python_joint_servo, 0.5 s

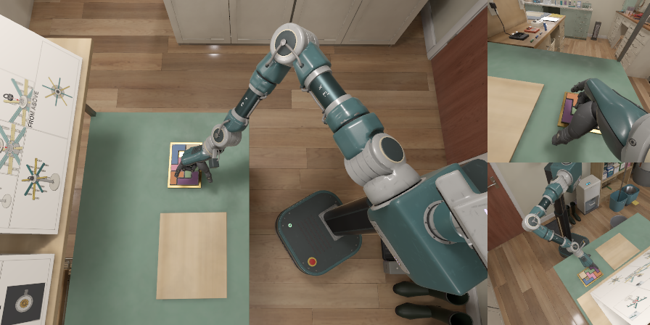R joints -65 85 22 104 0 -15 133, 436 -438 96, 33 41 -85, 78 -63 0, 72, tips 15 -12 123, 15 106 123, 6 44 74, -10 41 65, -22 39 60. Torso joints 856. Base. Camera 400 -165 1172, -13 -21 -97, -86 50 0
arm.servo_j([-1.133, 1.477, 0.386, 1.820, -0.004, -0.270, 2.328])
arm.gripper.move(0.072)
arm.move_thumb(0.015, -0.012, 0.123)
arm.move_index(0.015, 0.106, 0.123)
arm.move_middle(0.006, 0.044, 0.074)
arm.move_ring(-0.010, 0.041, 0.065)
arm.move_little(-0.022, 0.039, 0.060)
torso.move(0.856)
base.move(0.000, 0.000, 0.000)

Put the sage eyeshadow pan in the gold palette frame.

arm.servo_j([-1.035, 1.792, 0.241, 2.154, 0.038, -0.844, 2.738])
arm.move_ring(-0.010, 0.040, 0.066)
